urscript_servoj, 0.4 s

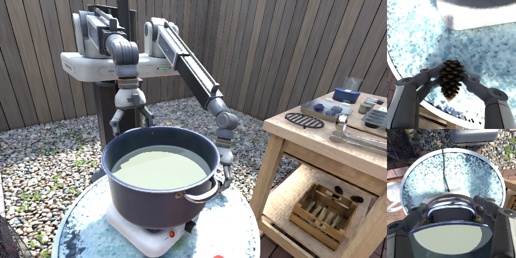R joints 11 83 29 2 -74 -101, 524 -251 924, 14 0 -99, 0 100 0, 89, tips 0 -55 146, 12 49 147, -12 53 147. L joints -11 67 265 24 -50 4, 728 -39 732, 25 -36 -90, -97 -14 -21, 35, tips 0 26 145, 12 -27 147, -12 -25 146. Torso joints 715. Camera 1060 -517 1239, -63 64 -44, 67 73 9
servoj([0.1848, 1.4414, 0.029, 0.0311, -1.2985, -1.7595]) # right
rq_move(76) # right
set_thumb([0.000, -0.055, 0.146]) # right
set_index([0.012, 0.049, 0.147]) # right
set_middle([-0.012, 0.053, 0.147]) # right
servoj([-0.1936, 1.1631, 0.265, 0.4114, -0.8728, 0.0741]) # left
rq_move(184) # left
set_thumb([0.000, 0.026, 0.145]) # left
set_index([0.012, -0.027, 0.147]) # left
set_middle([-0.012, -0.025, 0.146]) # left
set_torso([0.715])

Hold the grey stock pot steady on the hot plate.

rq_move(87) # right
set_thumb([0.000, -0.054, 0.146]) # right
set_index([0.012, 0.041, 0.147]) # right
set_middle([-0.012, 0.054, 0.147]) # right
servoj([-0.1921, 1.1691, 0.263, 0.4087, -0.8751, 0.0747]) # left
rq_move(214) # left
set_thumb([0.000, 0.014, 0.141]) # left
set_index([0.012, -0.016, 0.144]) # left
set_middle([-0.012, -0.016, 0.143]) # left
